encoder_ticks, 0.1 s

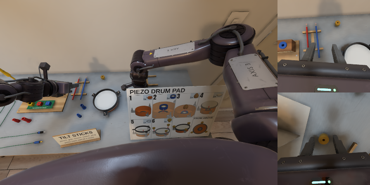R joints 93 19 -115 92 -66 2 -127, 466 -64 833, 0 0 -100, 94 34 0, 48. L joints 50 86 -62 124 -39 -20 -81, 517 295 959, 65 -18 -74, -28 -96 -1, 44. Torso joints 730. Base. Camera 124 -8 1427, 53 -8 -85, -14 -99 0
3102,2264,738,3093,1302,2066,599,48,2619,3027,1347,3454,1599,1818,1123,44,730,0,0,2048

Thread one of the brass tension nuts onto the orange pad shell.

3095,2261,735,3087,1308,2062,596,48,2619,3027,1346,3454,1600,1818,1123,44,730,0,0,2048
